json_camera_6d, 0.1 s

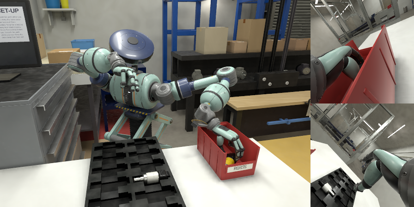R -94 -35 802, 11 95 -29, 42 -31 -85, 90, tips 14 1 124, 22 105 124, 4 106 125, -9 32 71. L 313 221 881, 19 98 5, -72 11 69, 34, tips 15 -22 124, 23 -70 125, 7 -70 125, -10 -43 56. Camera 558, -1 -94 -35
{"right": {"position": [-0.094, -0.035, 0.802], "rotation": [0.899, 0.027, 0.438, 0.424, -0.313, -0.850], "gripper": 0.090, "thumb": [0.014, 0.001, 0.124], "index": [0.022, 0.105, 0.124], "middle": [0.004, 0.106, 0.125], "ring": [-0.009, 0.032, 0.071]}, "left": {"position": [0.313, 0.221, 0.881], "rotation": [-0.667, 0.170, -0.725, -0.719, 0.105, 0.687], "gripper": 0.034, "thumb": [0.015, -0.022, 0.124], "index": [0.023, -0.070, 0.125], "middle": [0.007, -0.070, 0.125], "ring": [-0.010, -0.043, 0.056]}}

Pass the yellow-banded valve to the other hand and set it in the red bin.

{"right": {"position": [-0.094, -0.034, 0.802], "rotation": [0.899, 0.027, 0.438, 0.424, -0.313, -0.850], "gripper": 0.090, "thumb": [0.014, 0.000, 0.124], "index": [0.022, 0.106, 0.125], "middle": [0.004, 0.106, 0.125], "ring": [-0.009, 0.032, 0.071]}, "left": {"position": [0.312, 0.222, 0.882], "rotation": [-0.667, 0.170, -0.725, -0.720, 0.105, 0.686], "gripper": 0.020, "thumb": [0.016, -0.033, 0.122], "index": [0.023, -0.065, 0.124], "middle": [0.007, -0.064, 0.123], "ring": [-0.010, -0.043, 0.056]}}
